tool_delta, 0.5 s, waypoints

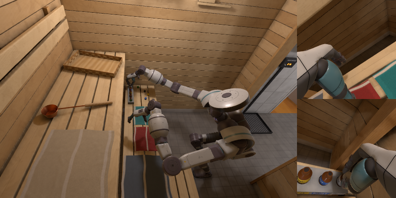R -95 1142 1418, -1 100 1, -97 -2 25, 15, tips 22 40 153, 30 75 154, 6 76 154. L 22 1062 814, 0 100 0, 100 0 4, 119, tips 22 14 152, 30 -130 154, 6 -130 154. Base. Camera 1230, 8 69 72, 99 -11 0

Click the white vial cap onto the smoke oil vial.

R500500494500500500485t501514496i500492497m500494498 L500500501 B500500500
